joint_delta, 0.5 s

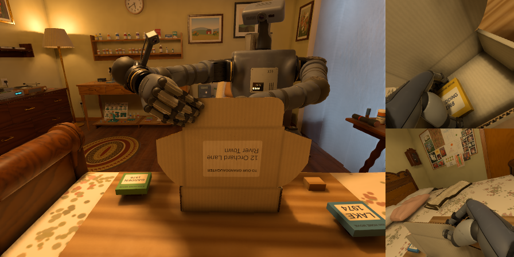R joints 85 45 -71 50 138 -53 -1, 728 -260 269, 3 87 -49, 98 7 18, 0, tips 15 37 125, 21 50 126, 4 51 124, -13 48 122, -28 50 110. L joints 80 -16 -89 46 45 -72 73, 645 -156 27, 1 0 -100, -100 -7 -1, 75, tips 15 -2 125, 21 -91 125, 4 -92 125, -12 -91 122, -27 -90 109. Torso joints 541. Base. Camera 1132 -220 362, -94 -11 -32, -11 99 -2

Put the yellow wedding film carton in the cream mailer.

R465516538535516532440500t503529486i498485493m500495497r501495498l500499500 L496500499498501502500485t501469498i500516500m500508500r500503500l499500500 B500500500
